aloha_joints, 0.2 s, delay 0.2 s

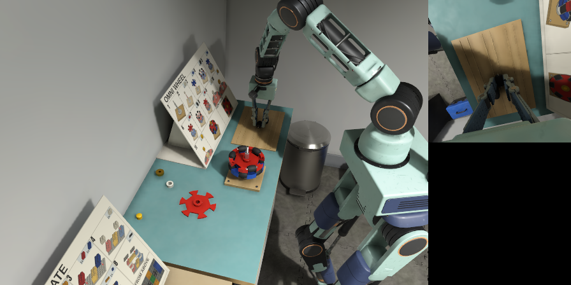R joints 40 53 -29 101 40 37 21, 270 -439 35, 0 0 -100, 92 -39 0, 21. Torso joints 410. Base. Camera 603 796 996, -10 -76 -65, -99 12 0
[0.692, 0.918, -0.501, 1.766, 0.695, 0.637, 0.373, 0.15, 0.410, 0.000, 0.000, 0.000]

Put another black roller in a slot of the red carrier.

[0.607, 0.803, -0.528, 1.903, 0.677, 0.615, 0.404, 0.00, 0.410, 0.000, 0.000, 0.000]
